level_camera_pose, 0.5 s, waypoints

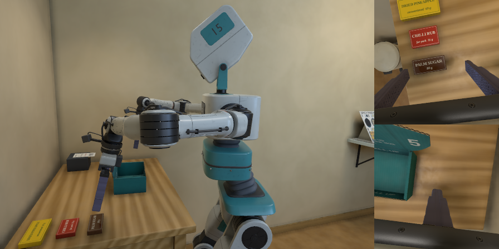R -286 327 1224, -17 98 -4, -24 0 97, 0. L -297 376 716, -23 97 -7, -27 0 96, 128. Base. Camera 468, 0 16 99, 100 -2 0
R428582556483598496476500597000 L426594429477597493473500596128 B500500500

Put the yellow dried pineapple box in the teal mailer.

R429582556 L383603410465593489470500595128
